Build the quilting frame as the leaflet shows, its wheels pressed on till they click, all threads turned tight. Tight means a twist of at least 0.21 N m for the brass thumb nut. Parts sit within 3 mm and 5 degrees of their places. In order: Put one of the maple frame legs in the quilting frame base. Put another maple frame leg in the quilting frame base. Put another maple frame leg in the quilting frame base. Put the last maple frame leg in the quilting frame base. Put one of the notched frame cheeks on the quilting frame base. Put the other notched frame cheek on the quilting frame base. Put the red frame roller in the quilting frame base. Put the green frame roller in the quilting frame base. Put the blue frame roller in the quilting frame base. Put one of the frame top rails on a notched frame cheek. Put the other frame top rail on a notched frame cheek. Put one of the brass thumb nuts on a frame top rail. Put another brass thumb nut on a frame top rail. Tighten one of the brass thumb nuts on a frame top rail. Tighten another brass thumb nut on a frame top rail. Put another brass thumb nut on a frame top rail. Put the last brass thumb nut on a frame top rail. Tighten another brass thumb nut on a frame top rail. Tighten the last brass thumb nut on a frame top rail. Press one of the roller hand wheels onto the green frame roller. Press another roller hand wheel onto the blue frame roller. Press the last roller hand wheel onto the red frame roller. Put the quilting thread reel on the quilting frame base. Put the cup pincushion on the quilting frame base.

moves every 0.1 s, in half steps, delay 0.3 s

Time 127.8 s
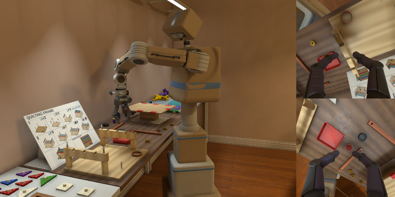C510 R458593643500600500482500598033t500475646i500525647e482493679 L462593581502600497429499430037t500527646i500473646e491501541

B482467472
B488478481
B494489490
B497493494
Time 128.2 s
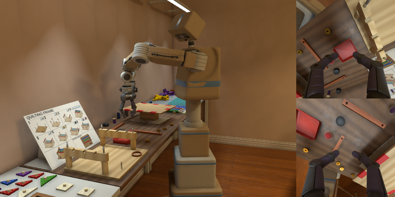C510 R470593674500600499492501600033t500475646i500525647e499494707 L468593611501600496422499438037t500527646i500473646e493501569

B497486490
B494474481
B490462471
B487453463
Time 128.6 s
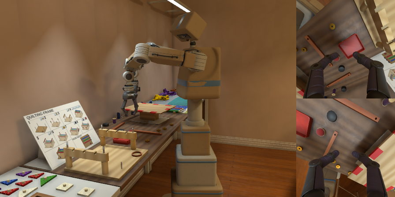C510 R474593681501600500496500600033t500475646i500525647e505494716 L469594618501600497420499440037t500527646i500473646e494501578

B486445458
B485443456
B485444457
B485446458
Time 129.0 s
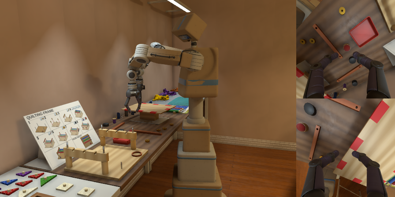C510 R484593708500600500505500600033t500475646i500525647e516493737 L474593646501600496415499448037t500527646i500473646e494501600

B487452462
B490461470
B493472479
B496484488
